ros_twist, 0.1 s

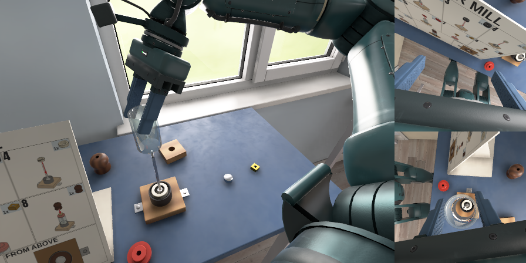R 380 -117 270, -3 50 -86, 100 5 -1, 48. L 392 141 307, 0 0 -100, 0 -100 0, 110. Base. Head -35 40. Camera 99 -48 467, 63 -44 -64, -57 -82 0

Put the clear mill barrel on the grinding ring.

right_twist: {linear: {x: -0.008, y: -0.002, z: -0.051}, angular: {x: 0.00, y: 0.00, z: 0.00}}
right_gripper: {position: 0.038}
left_twist: {linear: {x: 0.000, y: 0.000, z: 0.000}, angular: {x: 0.00, y: 0.00, z: 0.00}}
left_gripper: {position: 0.110}
cmd_vel: {linear: {x: 0.000, y: 0.000}, angular: {z: 0.00}}
head: {pan: 0.00, tilt: 0.00}
